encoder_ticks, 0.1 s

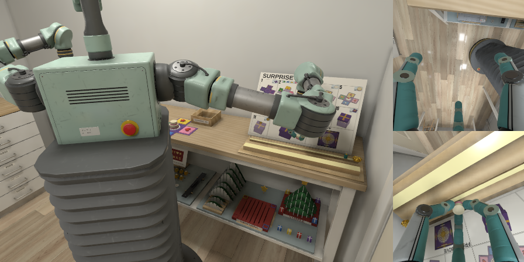R joints 114 123 -103 103 122 -124 28, 134 -663 898, 0 -2 -100, 100 -7 0, 19, tips 0 -17 146, 15 9 146, -16 9 146. L joints 103 52 -84 111 -122 128 -75, 439 265 1056, 0 0 -100, 0 -100 0, 142, tips 0 82 147, 71 -41 147, -71 -41 147. Torso joints 344. Base. Camera -653 -199 1342, 89 -6 -44, -9 -99 -4
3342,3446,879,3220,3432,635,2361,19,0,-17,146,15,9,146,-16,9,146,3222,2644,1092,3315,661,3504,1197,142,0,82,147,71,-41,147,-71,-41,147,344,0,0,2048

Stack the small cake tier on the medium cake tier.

3314,3414,853,3333,3439,680,2486,4,0,-11,144,8,5,142,-8,4,142,3222,2644,1093,3315,661,3504,1197,142,0,82,147,71,-41,147,-71,-41,147,344,0,0,2048
